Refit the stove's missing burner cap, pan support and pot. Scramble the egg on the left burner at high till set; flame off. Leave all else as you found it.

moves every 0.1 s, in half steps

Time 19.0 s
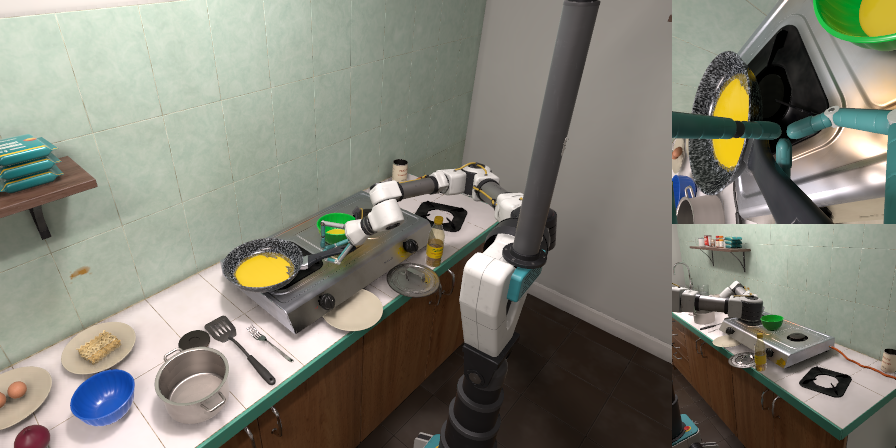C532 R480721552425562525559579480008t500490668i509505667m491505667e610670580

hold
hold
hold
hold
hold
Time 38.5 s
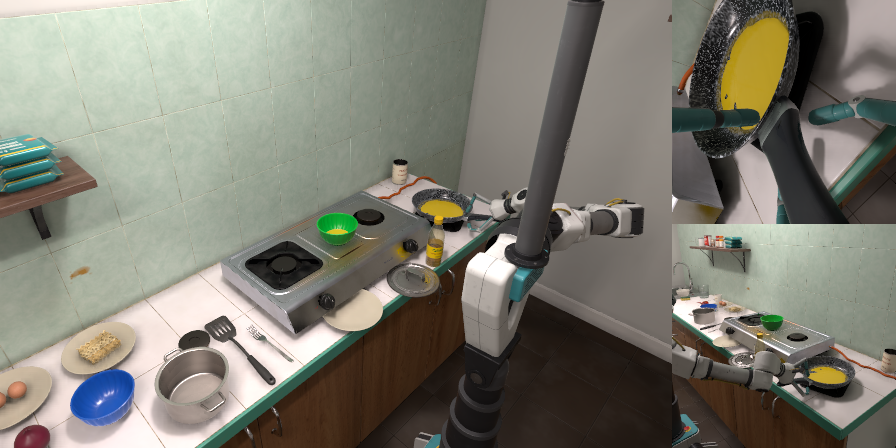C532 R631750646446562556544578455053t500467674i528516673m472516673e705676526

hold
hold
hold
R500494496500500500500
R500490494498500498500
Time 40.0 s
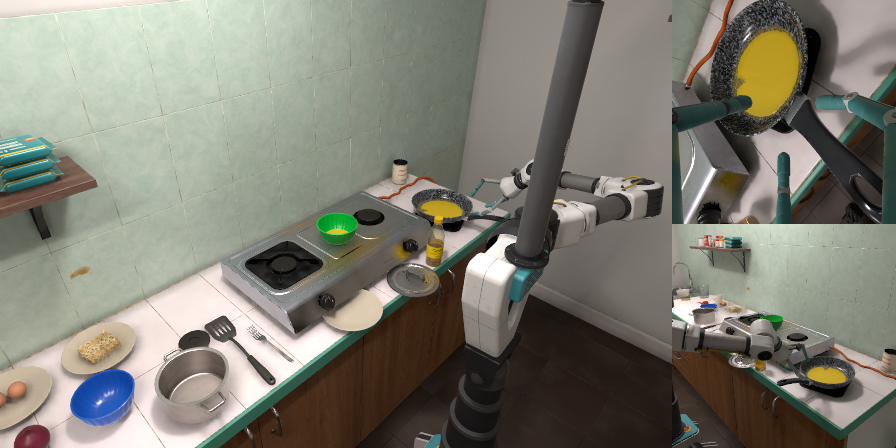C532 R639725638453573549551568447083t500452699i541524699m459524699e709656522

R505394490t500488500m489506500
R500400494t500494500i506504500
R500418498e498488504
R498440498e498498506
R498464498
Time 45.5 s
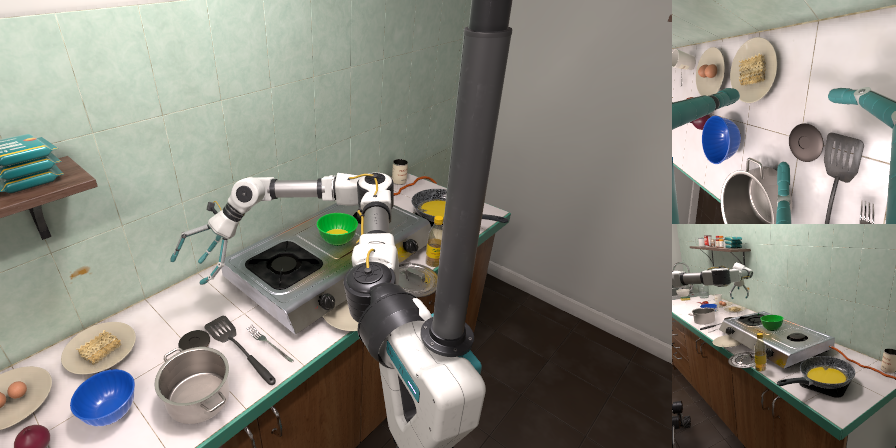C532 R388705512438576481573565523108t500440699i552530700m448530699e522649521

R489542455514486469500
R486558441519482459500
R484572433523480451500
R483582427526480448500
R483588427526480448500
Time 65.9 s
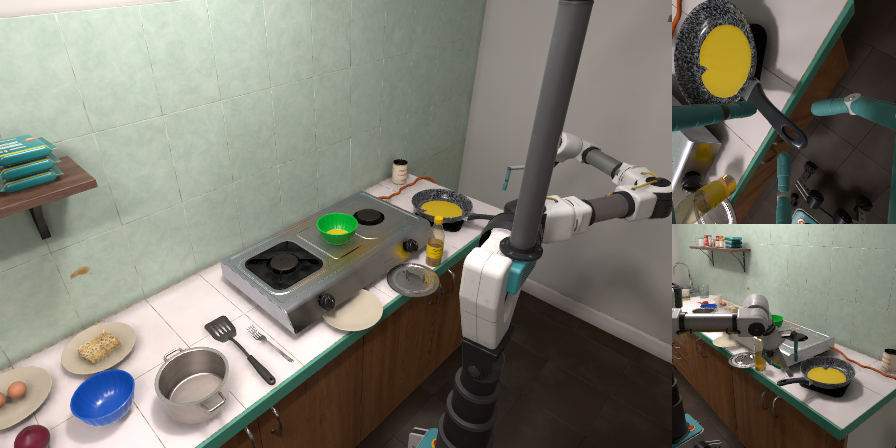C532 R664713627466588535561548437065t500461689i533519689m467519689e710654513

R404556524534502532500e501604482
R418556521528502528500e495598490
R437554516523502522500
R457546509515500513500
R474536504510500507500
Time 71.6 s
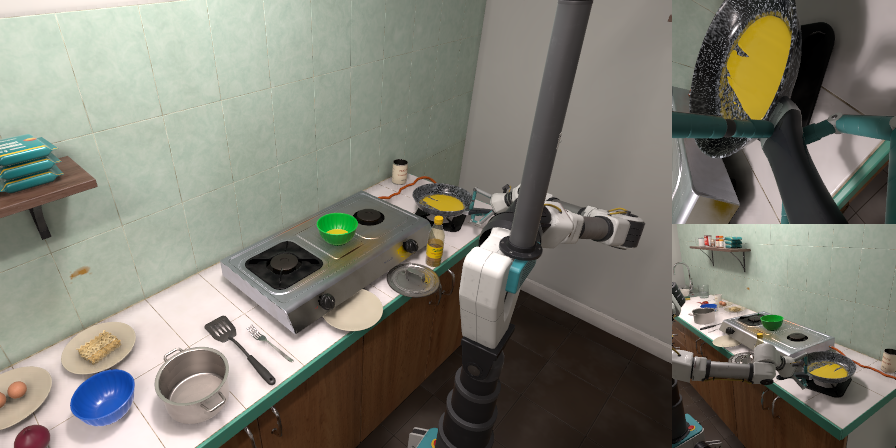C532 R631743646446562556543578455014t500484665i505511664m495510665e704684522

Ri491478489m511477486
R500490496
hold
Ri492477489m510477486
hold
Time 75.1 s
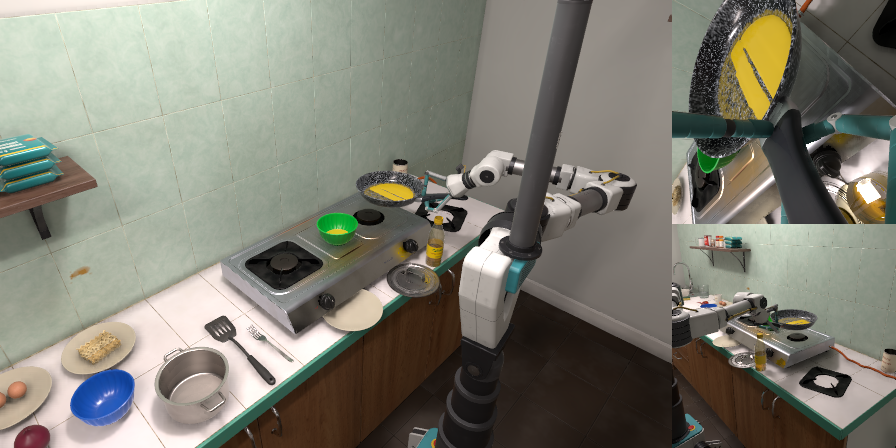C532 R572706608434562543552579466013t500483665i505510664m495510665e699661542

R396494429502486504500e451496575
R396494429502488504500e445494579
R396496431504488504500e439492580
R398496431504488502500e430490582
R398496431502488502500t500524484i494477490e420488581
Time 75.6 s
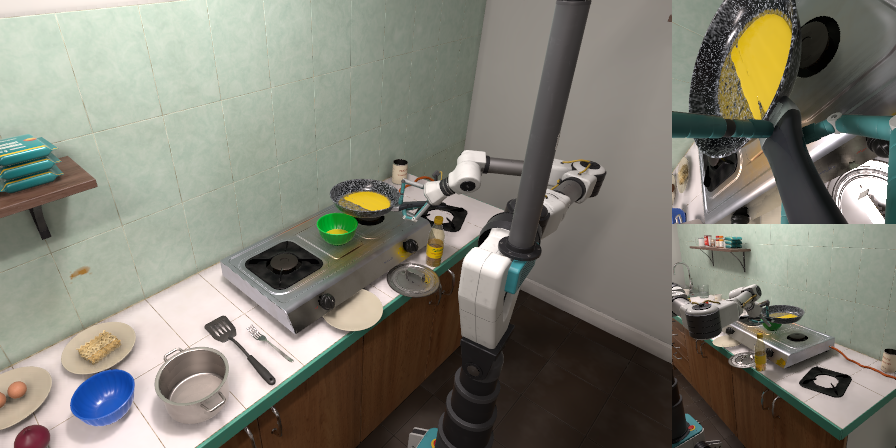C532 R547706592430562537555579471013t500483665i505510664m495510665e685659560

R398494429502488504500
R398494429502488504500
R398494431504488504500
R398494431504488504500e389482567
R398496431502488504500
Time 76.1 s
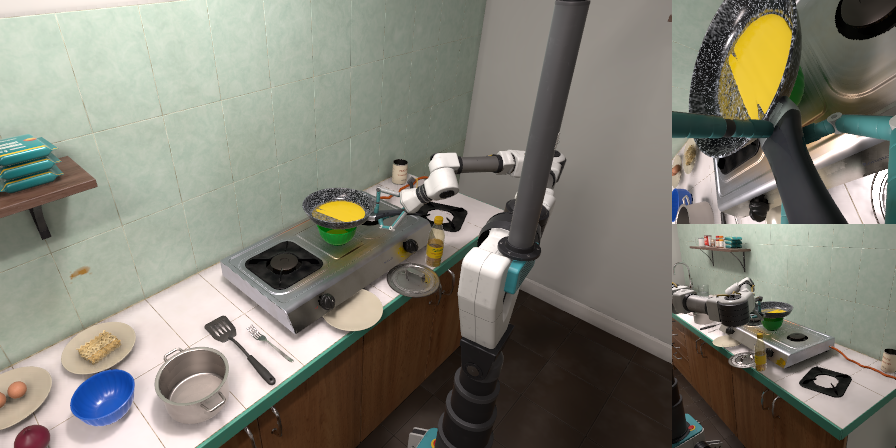C532 R524707577428562530557579476013t500483665i505510664m495510665e662656578

R398494431502488504500
R400496431502488504500
R400498431502488504500
R400500433502488504500
R402510433502488504500
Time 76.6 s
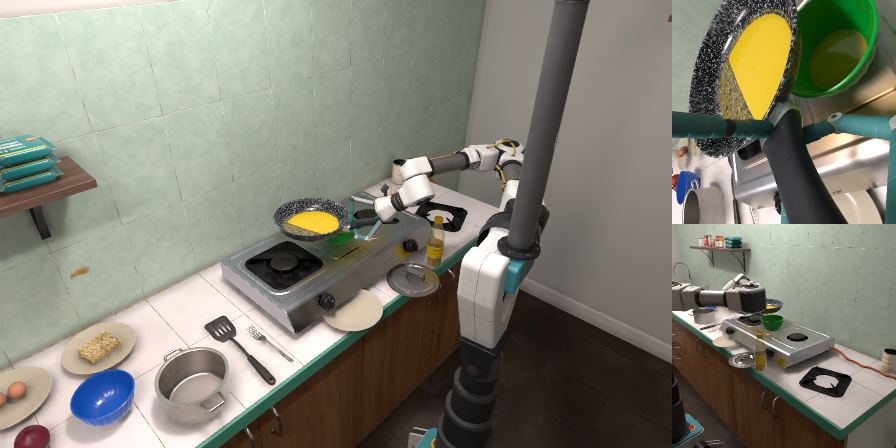C532 R501707563425562524559578481013t500483665i505510664m495510665e633653588

R408522436504488504500
R418538442502490504500
R429552451502492504500e412516498
R446558462502494504500
R464558472
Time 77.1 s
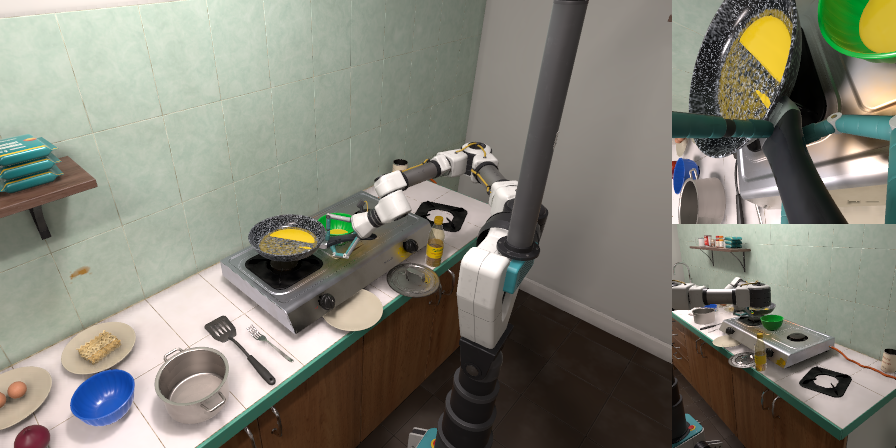C532 R483717551424562518561578486013t500483665i505510664m495510665e609656589

R483548483
R495538490
R500524496
R500516496
R500508496
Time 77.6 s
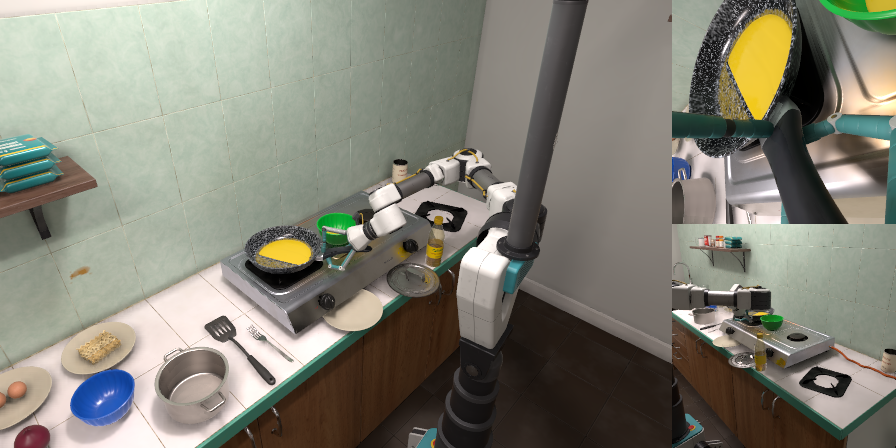C532 R481726549424562518560578486013t500483665i505510664m495510665e605661589

R500504496
hold
hold
R502496498500500504500
hold
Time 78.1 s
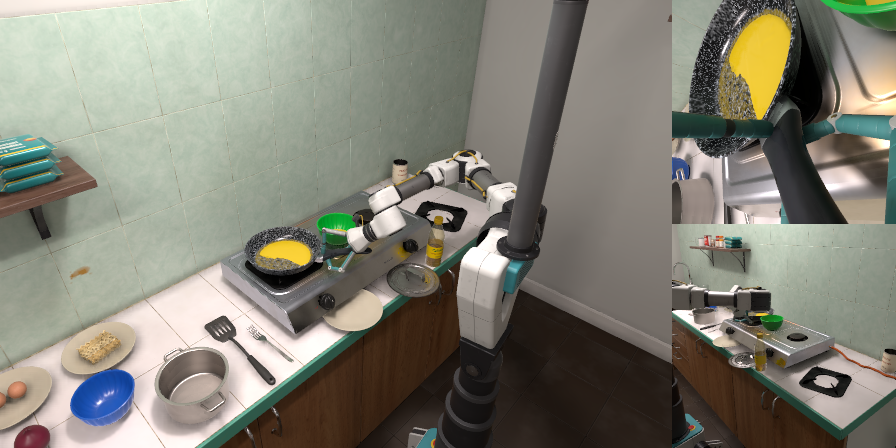C532 R481727549423562518560579486013t500483664i505510664m495510665e605662589

hold
R502494496
hold
R500498496500500500500t500521486i495480492m509480488
Rt500509495i497493498m505493496
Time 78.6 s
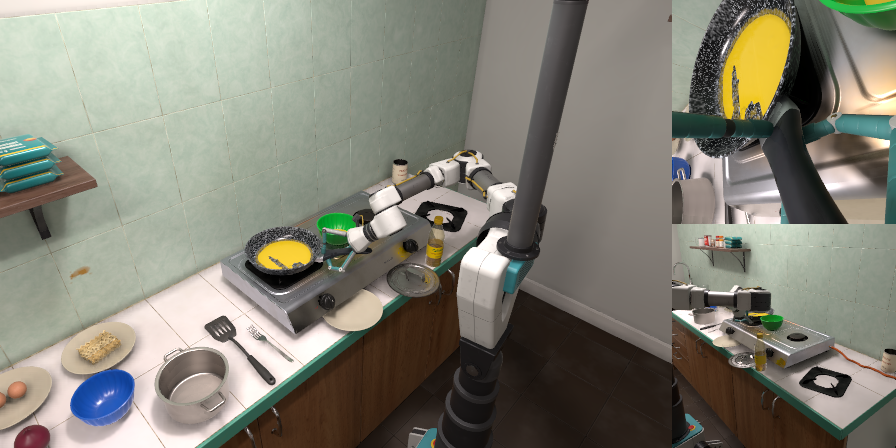C532 R481727549423562518560579486013t500483664i505510664m495510665e605662589

Rt500499500i500500501m500500501
Ri501500500m499500500
Rt500498500i501500500m498500500
Rt500498500i502500499m498500499
Rt500496500i504501500m495501500
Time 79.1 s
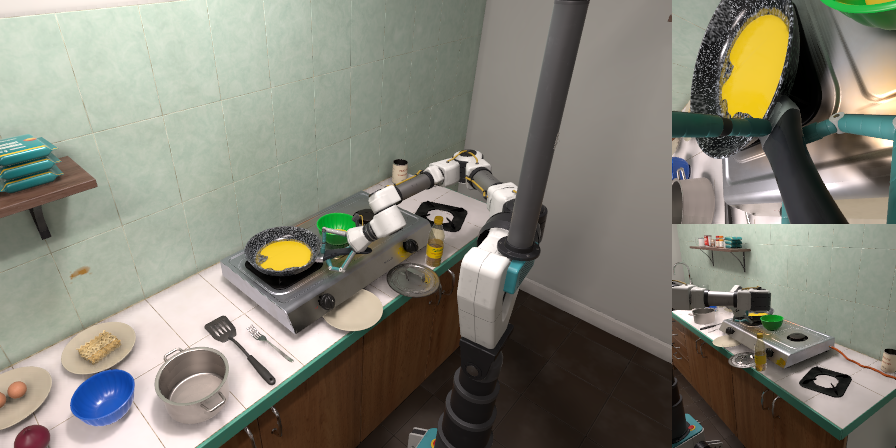C532 R481727549424562517560578486018t500480665i506512665m493512666e605662589

Rt500489506i517505501m483505501
Rt500491504i520505502m480505501
Rt500496500i513502501m487502501
Rt500498500i505500501m495500501
R502496496t500499500i501500502m499500502
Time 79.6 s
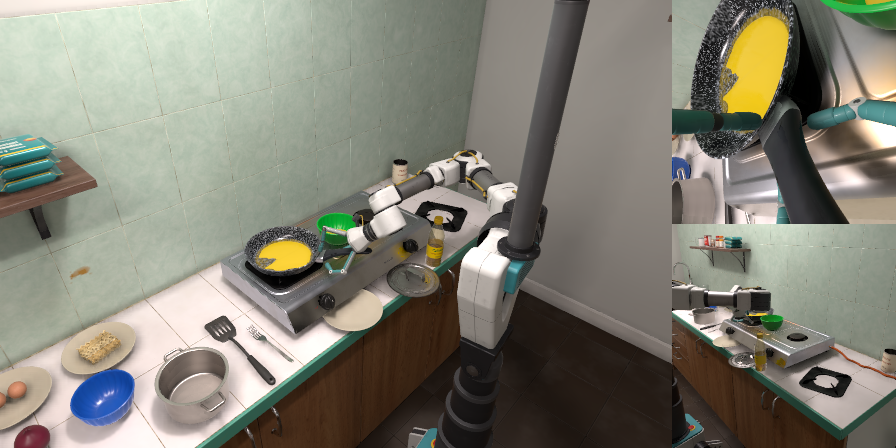C532 R481727549423562518560579486048t500470668i526516667m474515667e605662589

R504492496t500498502i501500503m499500503
R506490496t500497507i502501508m498501508
R508488497t500498504i501500504m499500504
Rt500496512i504502512m497502512
hold
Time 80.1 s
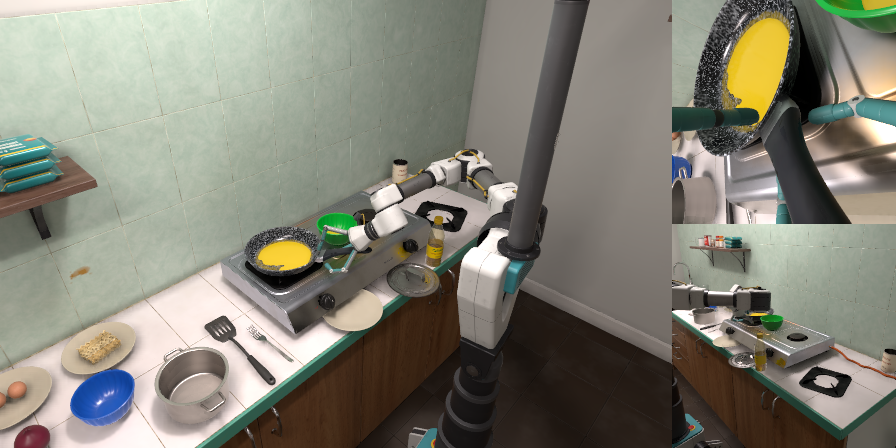C532 R482726549423562518560579486056t500466677i530517676m470517677e606662589

Ri502501507
hold
R502494496500500498500
R504490494500500496500
R506480494499500492500
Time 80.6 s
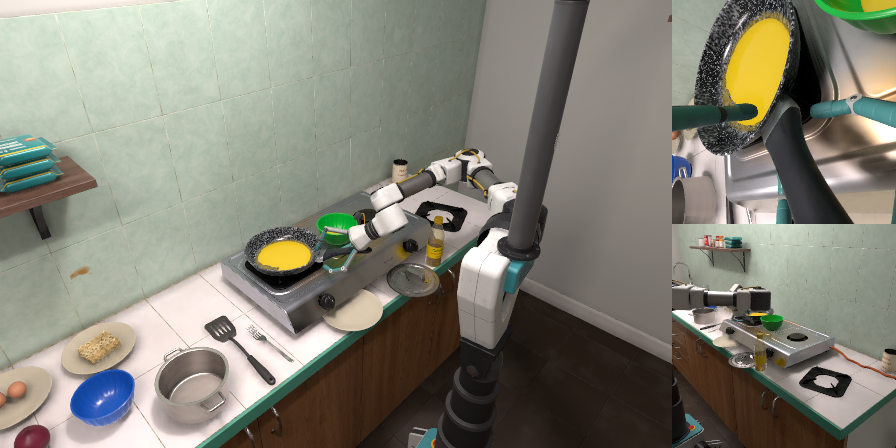C532 R482725549424562518561578486060t500464684i532518683m469518683e606661589

R511470493497500490500e504468500
R516454493497500486500
R523442491497500486500
R529428490497500486500
R533418488497500488500
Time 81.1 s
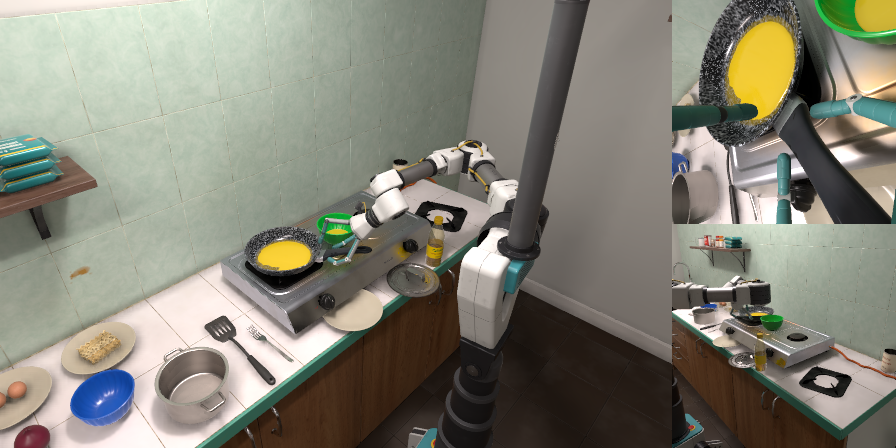C532 R486716548430569516568572484060t500464684i532518683m469518683e607653589

R533414488497500490500e526452498
R531418490499500492500
R523436491498500494500
R514454493
R506472496500500496500
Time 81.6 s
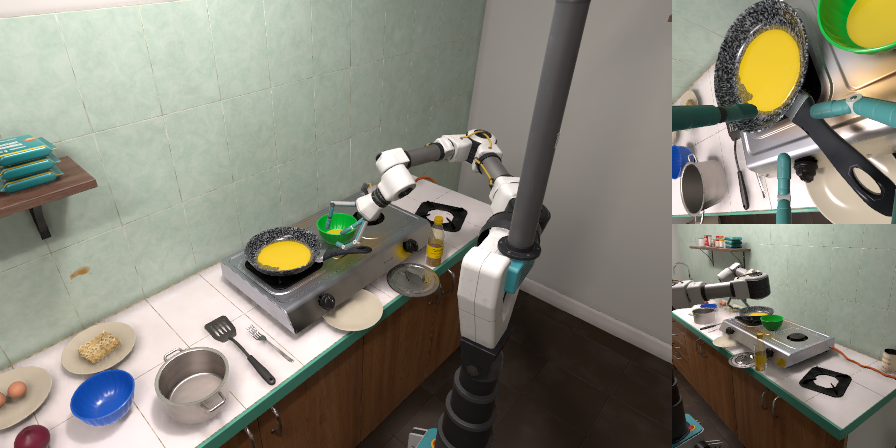C532 R493701547434573515571568483060t500464684i532518683m469518683e611644589

hold
R500494496
hold
hold
hold
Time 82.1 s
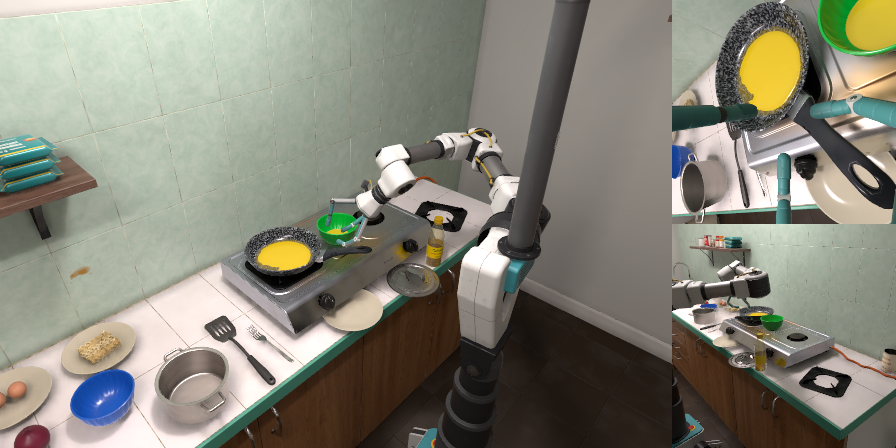C532 R493700547435574515572567483060t500464684i532518683m469518683e611644588

hold
R500500496
hold
hold
hold
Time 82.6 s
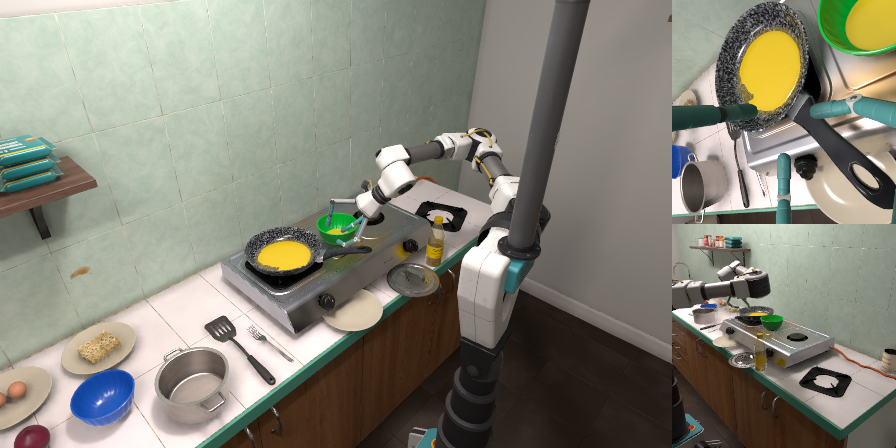C532 R493700547435574515572567483060t500464684i532518683m469518683e611644588

hold
Rt500491504i507504504m492504504
Rt500471508i529517509m470517509
Rt500439506i555532505m445532505
Rt500433497i556533496m444533496
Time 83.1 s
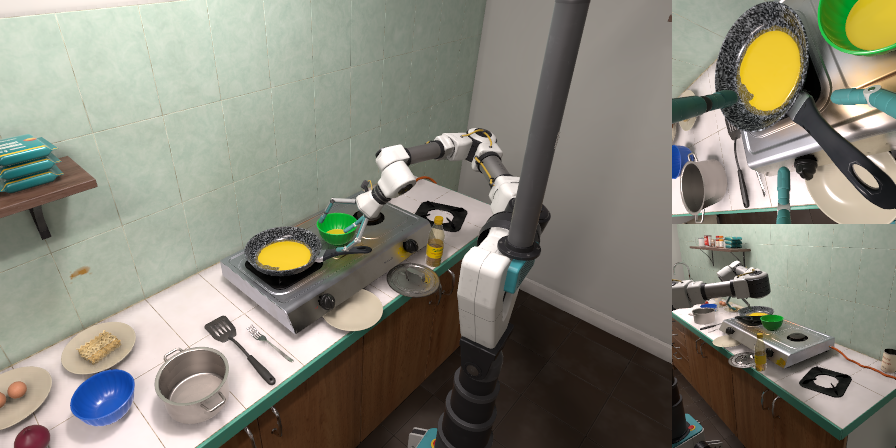C532 R493700547435574515572567483136t500427693i564537693m435537693e611644588

Rt500449490i543525489m457525489
Rt500476492
hold
hold
R508494505500498500500t500502501i498499501m501499501
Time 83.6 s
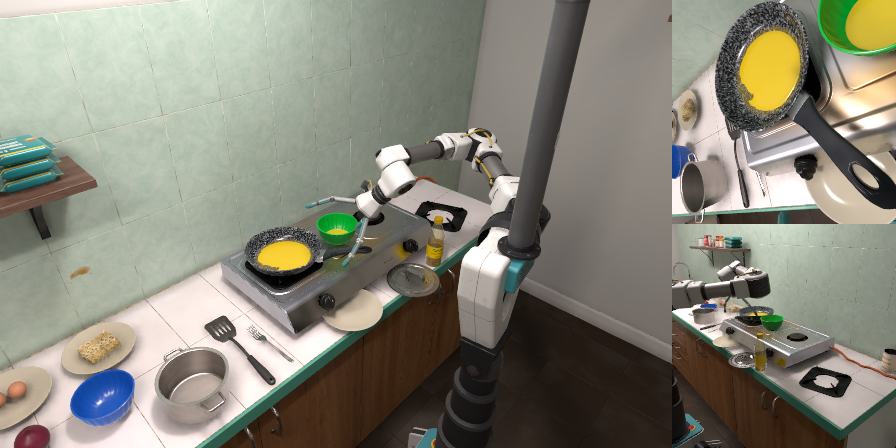C532 R493700547435574515572567483175t500375683i607562682m393562682e611644588

R517488515500498498500t500508504i493496505m507496504
R534478534500494494500t500513507i489493508m511494508
R549470553501492490500t500511507i491494507m509495507
R564468570501490486500t500508505i494496505m509495507
R573468583501490484500t500506504i495498503
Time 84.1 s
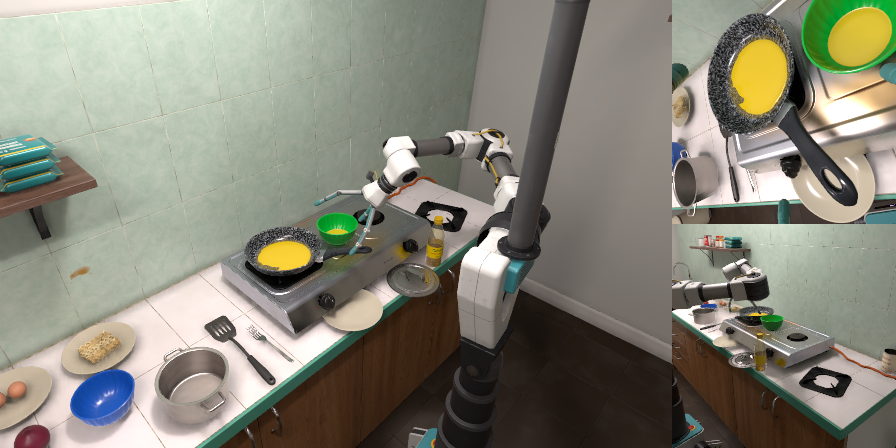C532 R501696555438578513576563487175t500390692i596555691m404555691e623644588

R580476589501488482500t500506504i495498504m506497504e603514487
R582484594501488482500t500501501i499499501m501499501e595512482
R584492596501488482500t500510503i488493505m513492505
R584496596501488482500t500501501i498499502m501499501
R584500594501488482500t500499500
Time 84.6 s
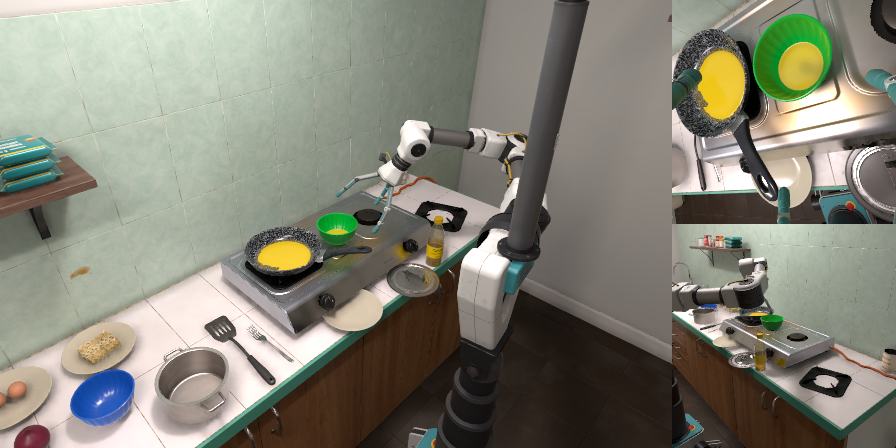C532 R519694576448585508585553494175t500400696i586550696m415549697e643648585

R584504594501488482500i504502499
R584504594501488482500
R584504596501486480500
R584504596501486480500e533504486
R582502596501488480500
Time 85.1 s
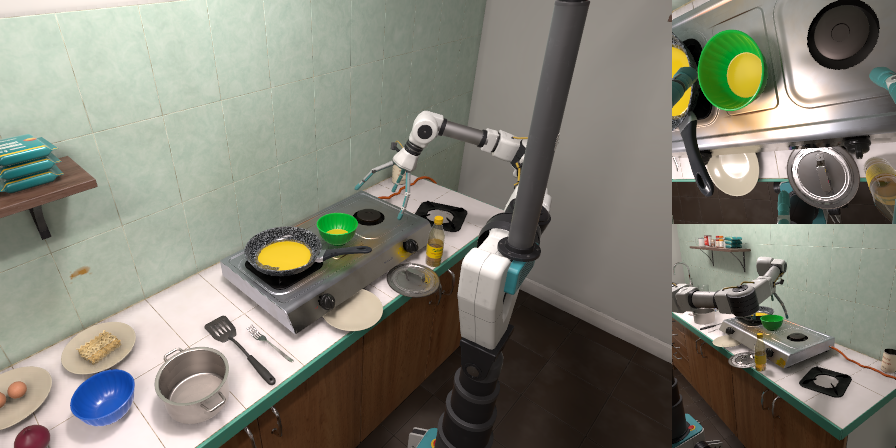C532 R538696598459591504591540504175t500396695i590552696m410552696e653651582

R582502594501488482500
R584504594501488482500
R582510594503488482500
R582516592503488482500
R580528589503488482500
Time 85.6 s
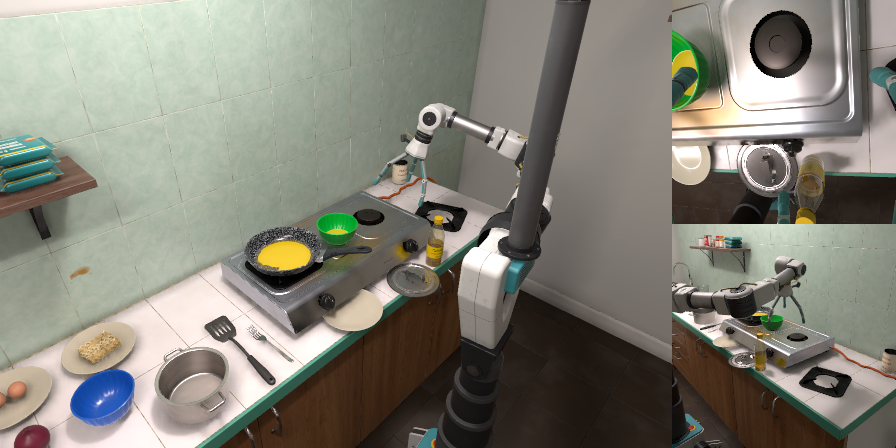C532 R555697617470595501595530512175t500396695i590552696m410552696e656651581

R578536587501488482500
R576544587501490482500
R577548585503490482500
R575552585503490482500e482500505
R577552583503488482500e479498509
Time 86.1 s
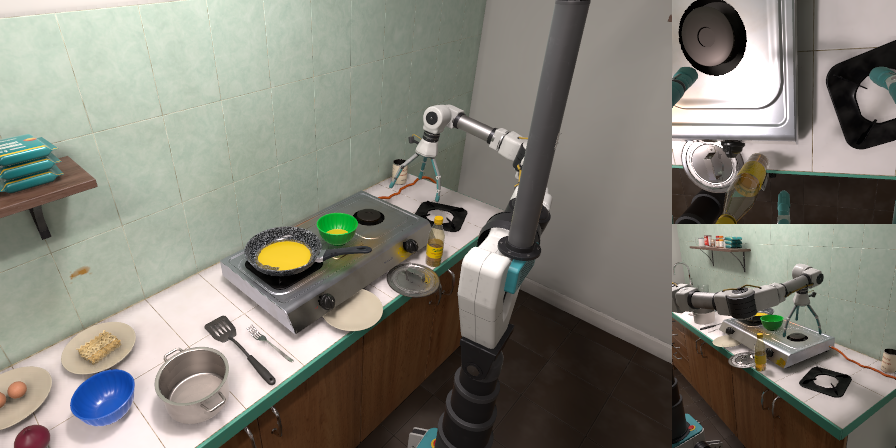C532 R575708639484599500596516521175t500396695i590552696m410552696e654652582

R575552583503488482500
R575552583503488484500
R573558581503490484500
R569562575503490484500
R560574564503492486500
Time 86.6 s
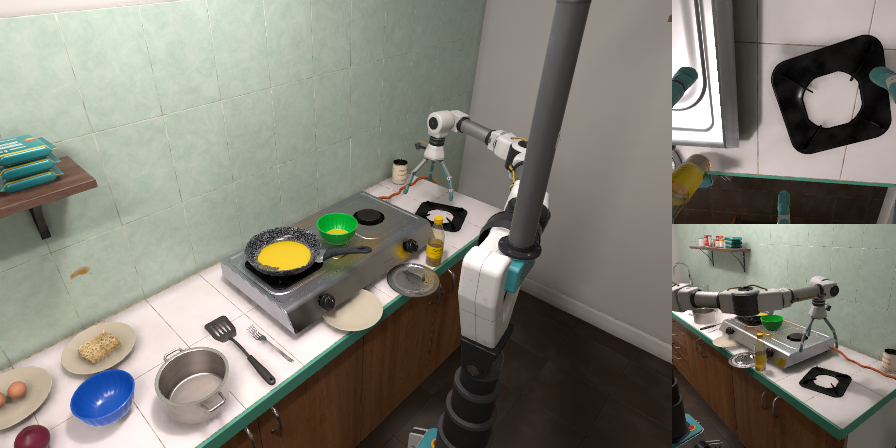C532 R591721657496600499595504530175t500396695i590552696m410552696e647653584

R549582553503492488500
R536592536
R524594524502496494500
R513586511
R506572504
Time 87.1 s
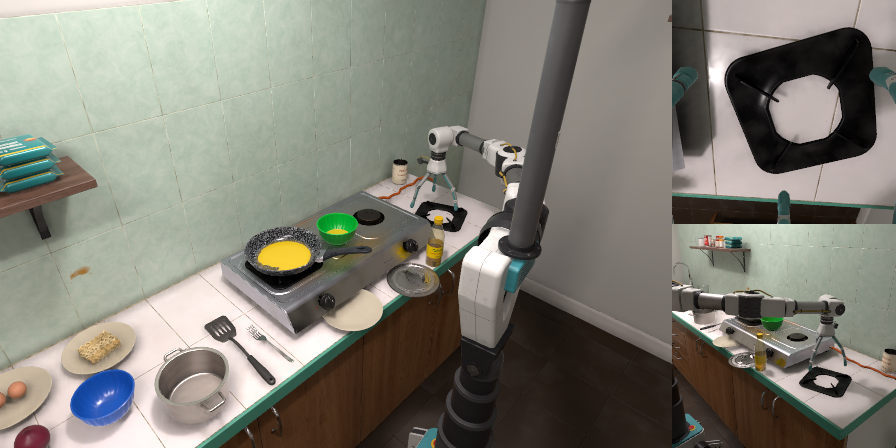C532 R599741666502600499594498534175t500396695i590552695m410552696e640659587

R502550498
R500532496
R500516496
hold
hold
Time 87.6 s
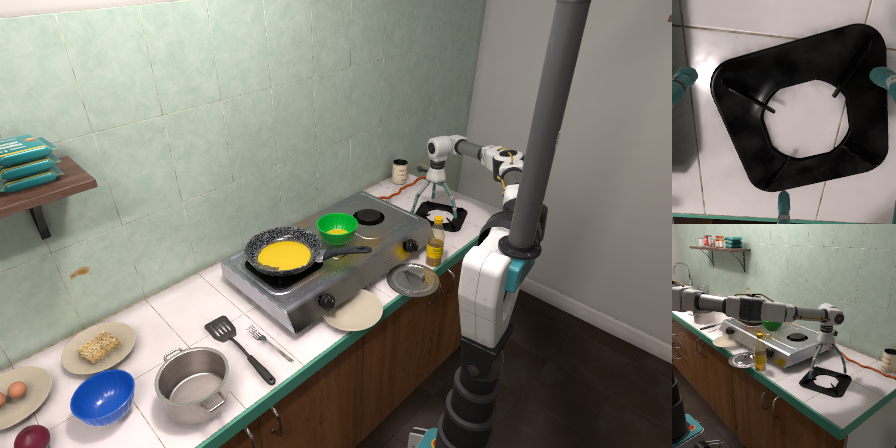C532 R600749667502600500594498534175t500396695i590552695m410552696e638662587

hold
hold
hold
R500494494
hold
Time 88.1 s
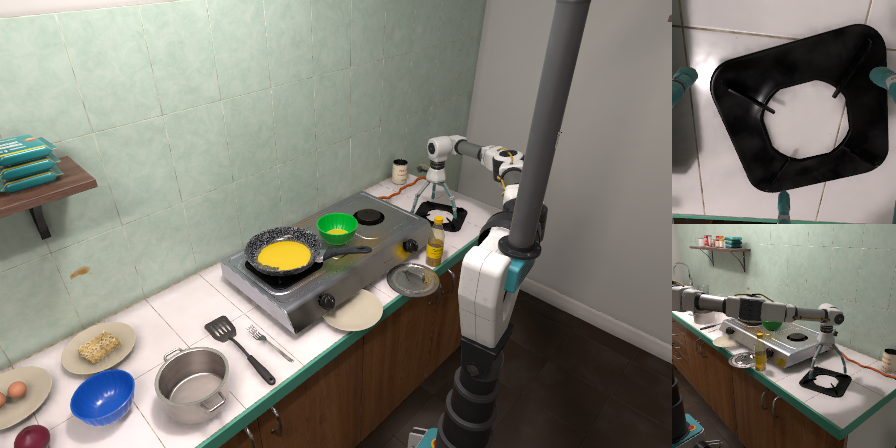C532 R600749667502600500594498534175t500396695i590552695m410552696e639662587

R502494494
hold
hold
hold
R500498494
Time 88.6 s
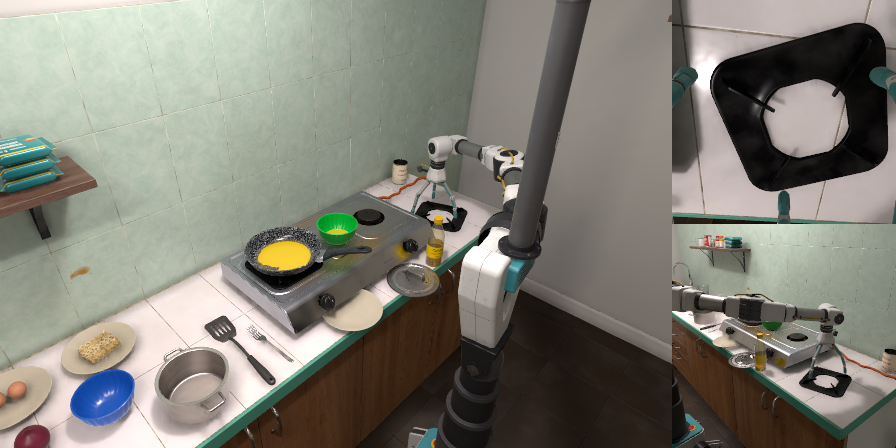C532 R600749667502600500594498534175t500396695i590552695m410552696e639662587

R503500492502500500500
R503506492
R505512490
R505516492
R505520492502502498500
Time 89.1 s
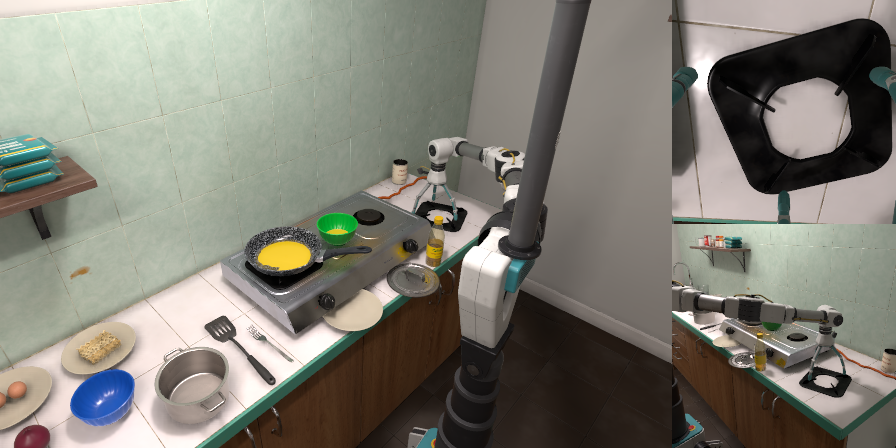C532 R600752666502600501594498534175t500396695i590552695m410552696e640662586

R502518494
R500516494
R500512496500500500500
R500508496
hold
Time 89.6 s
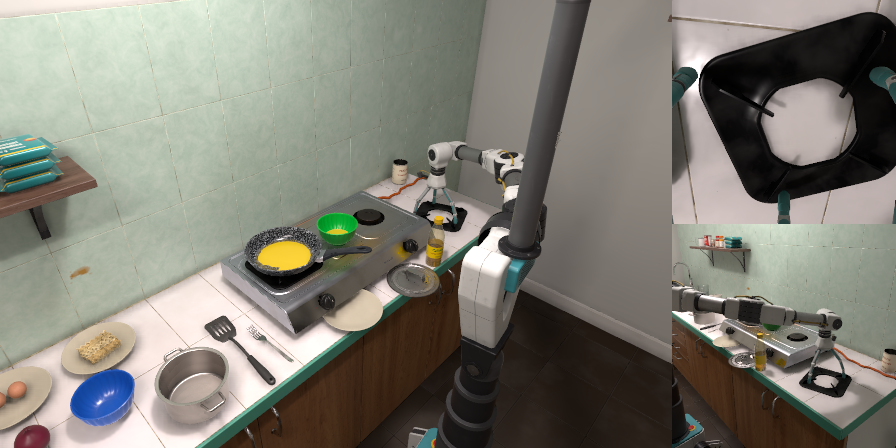C532 R601756666503600501594497533175t500396695i590552695m410552696e640664586

hold
hold
Rt500506503i495497503m505497503
Rt500511504i490494504m510494504
Rt500511503i490494503m510494503
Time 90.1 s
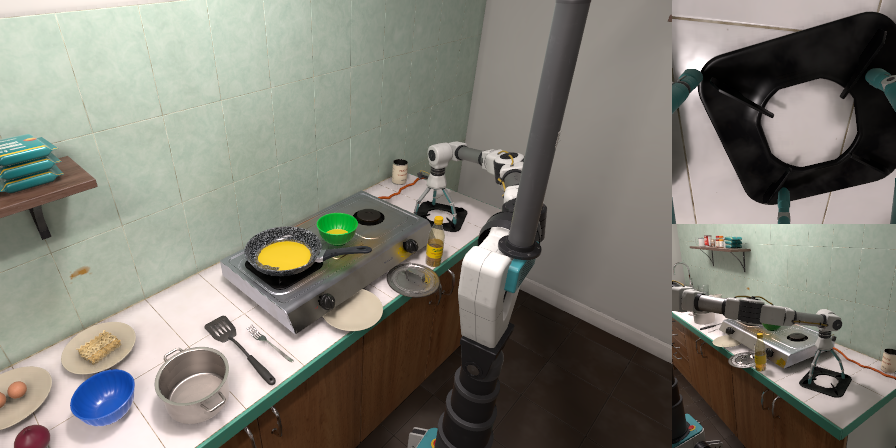C532 R601756666503600501594497533175t500402698i585549698m415549698e640664586

Rt500509501i492495501m508495501
Rt500510500i491495500m509495500
Rt500503501i498499501m502499501
Rt500508503i492495503m507495503
Rt500514504i484489505m515491504
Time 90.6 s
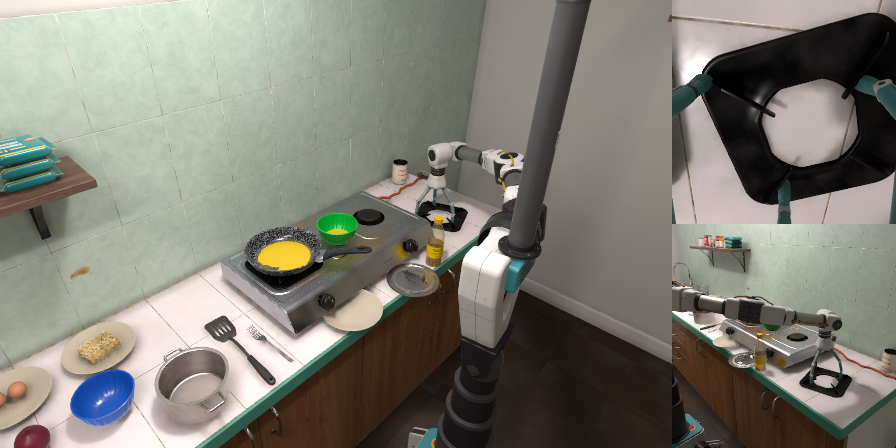C532 R601756666503600501594497533162t500411699i575544700m426543700e640664586

Rt500518504i480487504m520488504
Rt500515502i482488502m517490502
Rt500512500i485490500m512492500
Rt500510500i489492500m511493500
Rt500507499i496497499m507495499
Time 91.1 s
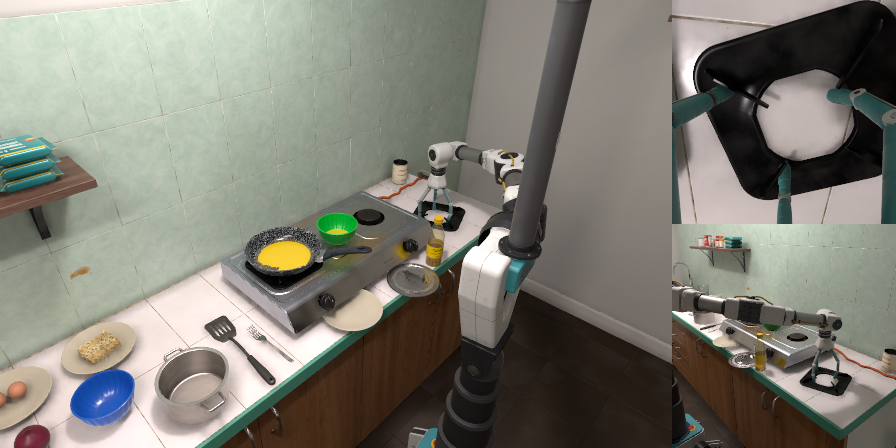C532 R601756666503600501594497533113t500433702i550529703m445533703e640664586

Rt500500499i504502499m501498499
Rt500495499i509505499m496501499
Rt500492499i510506499m493503499
Rt500491499i509505499m491504499
Rt500483498i517509498m483509498
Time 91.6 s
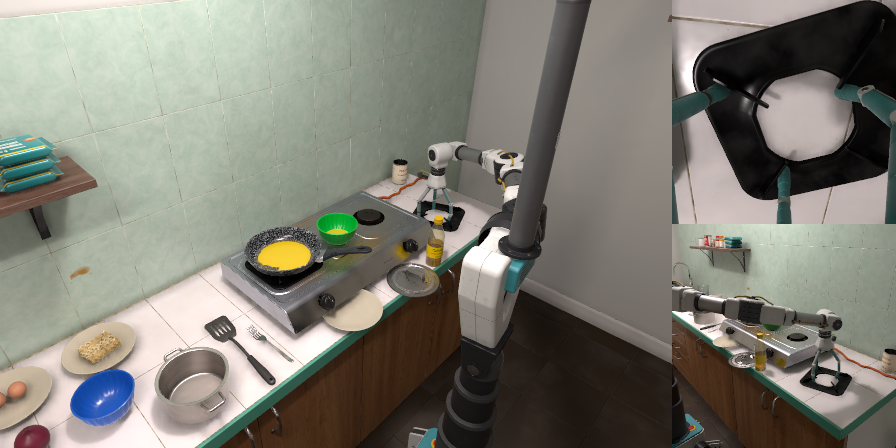C532 R601756666503600501594497533128t500427700i560535701m440535701e640664586

Rt500473496i526515495m474515495
Rt500475495i525514494m476514494
hold
Rt500495499
Rm498501500
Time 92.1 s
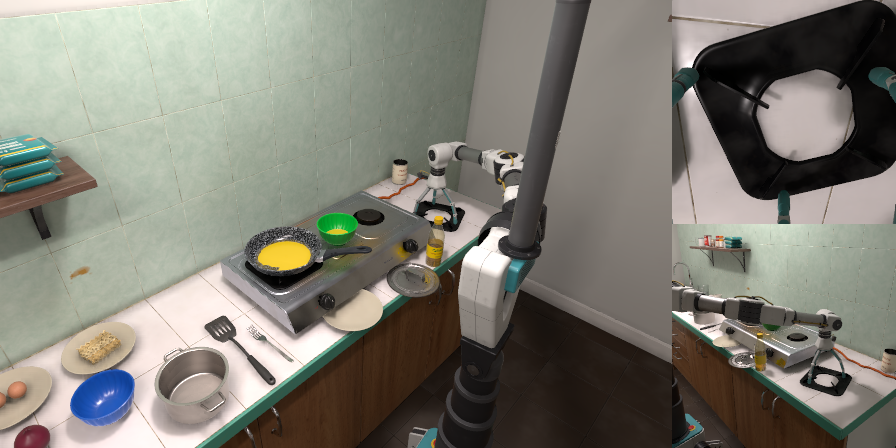C532 R601756666503600501594497533175t500397695i589551695m411551695e640664586

hold
R500494496
R500488496
R498482496
R494474498
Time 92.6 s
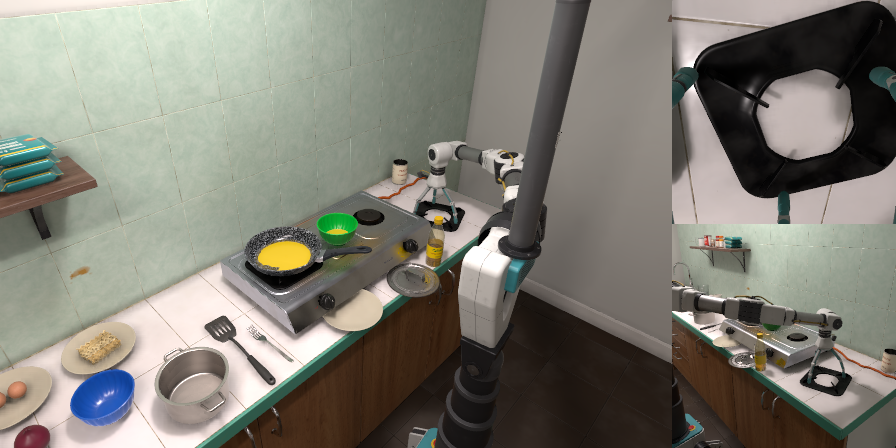C532 R601755666503600501594497533175t500396695i590552695m410552695e640664586

R492468499
R488466501500502500500
R486472501
R486480501
R488486499
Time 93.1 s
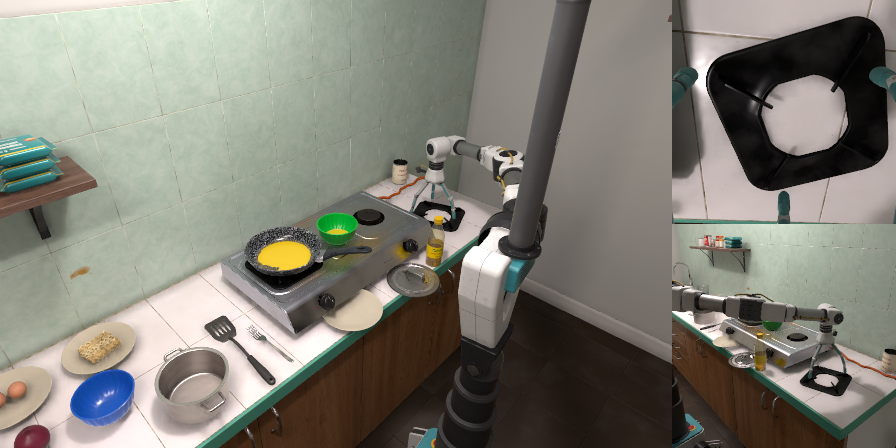C532 R598750667503600501595497532175t500396695i590552695m410552695e638662587

hold
hold
hold
hold
R500498496
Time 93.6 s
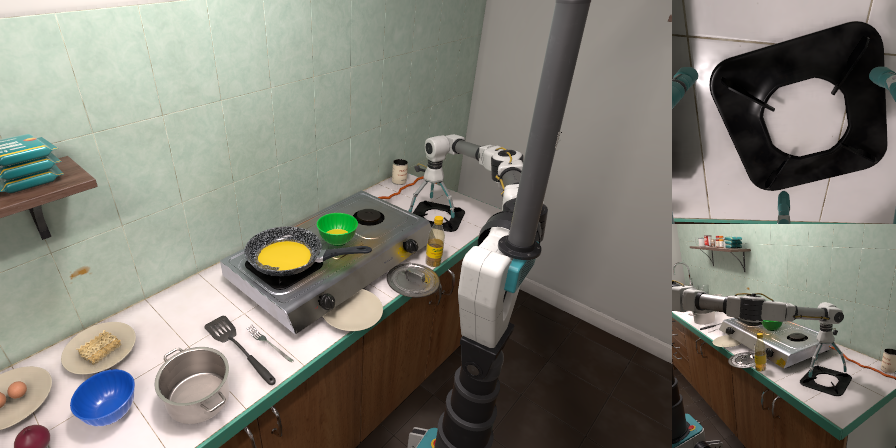C532 R597749667503600501595497532175t500396695i590552695m410552695e637662587

R500500496
R500502496
R500506496
R500508496
R500512496500500502500
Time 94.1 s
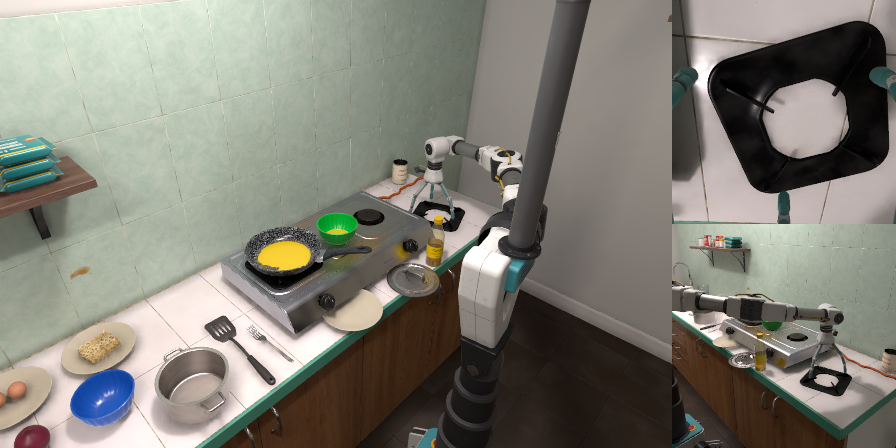C532 R597750667503600501595497532175t500396695i590552695m410552695e637662587

R500516496
R500518496
R500518496
R500514496
R500510496
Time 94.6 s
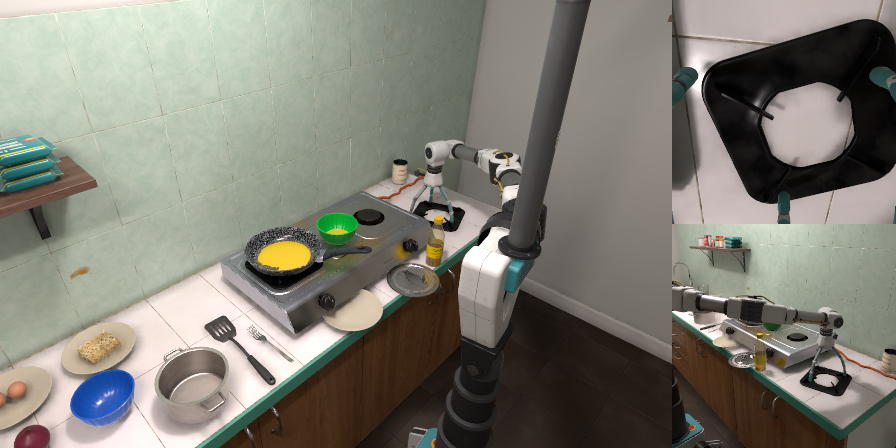C532 R597755668502600501595498532175t500396695i590552695m410552695e636664587

R500506496
R500502496
hold
hold
Rt500503502i499499501m504498502
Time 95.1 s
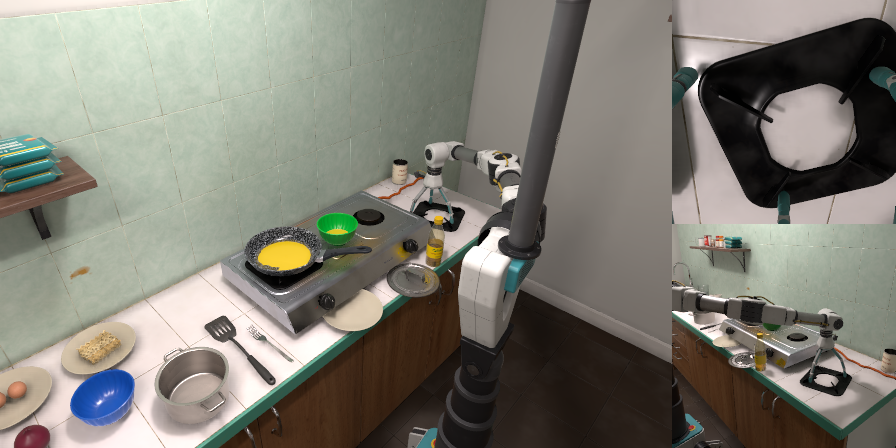C532 R597756668502600501595498532175t500396695i590552695m410552695e636665587

Rt500509504i494497504m508495504
Rt500513503i490495504m511494503
Rt500512502i490495503m509495502
Rt500510501i491495501m508495501
Rt500501500i490494500m510494500
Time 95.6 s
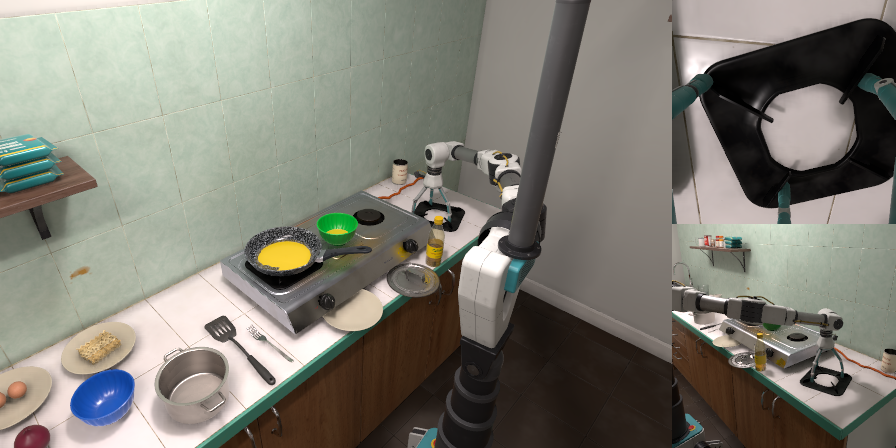C532 R597756668502600501595498532167t500410699i578545699m422546699e636665587

Rt500504501i497498501m505497501
Rt500512503i493494504m509493504
Rt500521504i486490505m514489505
Rt500521504i484487504m516487504
Ri487487503m513486503
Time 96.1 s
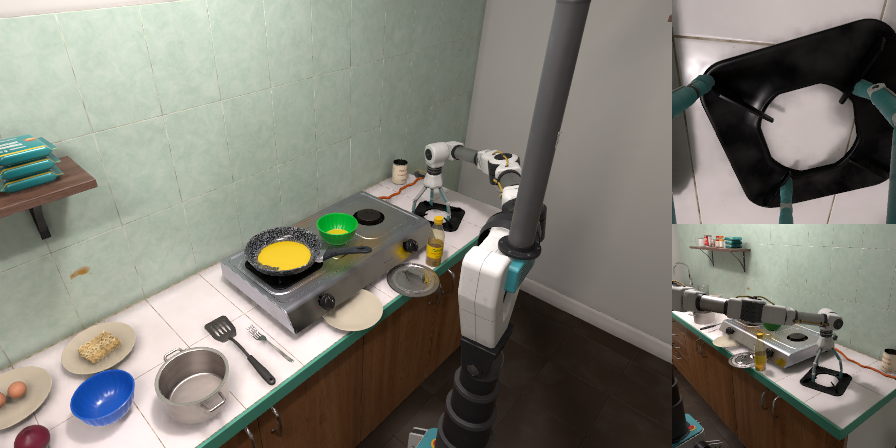C532 R597756668502600501595498532156t500412699i570544702m431544701e636665587

Rt500518504i491486503m510485503
Rm509485503
Ri492485503m508484503
hold
Ri493486502m507484502
